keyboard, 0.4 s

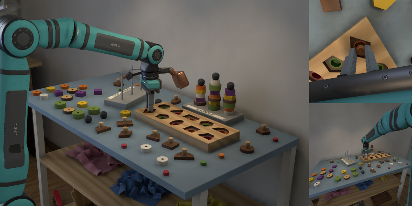R -12 638 1695, 0 100 0, -31 0 95, 19. Camera 1512, 0 34 94, 100 -1 0

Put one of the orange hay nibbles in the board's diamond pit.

> f2 z12
